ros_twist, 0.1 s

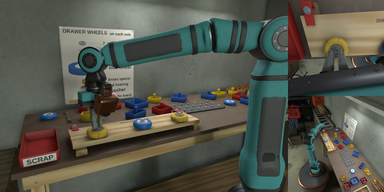R 436 415 83, 0 0 -100, 1 -100 0, 12. Base. Camera -185 670 345, 78 -58 -24, -59 -80 1

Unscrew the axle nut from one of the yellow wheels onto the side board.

twist: {linear: {x: 0.005, y: -0.001, z: 0.001}, angular: {x: -0.08, y: -0.01, z: 1.01}}
gripper: {position: 0.000}
cmd_vel: {linear: {x: 0.000, y: 0.000}, angular: {z: 0.00}}
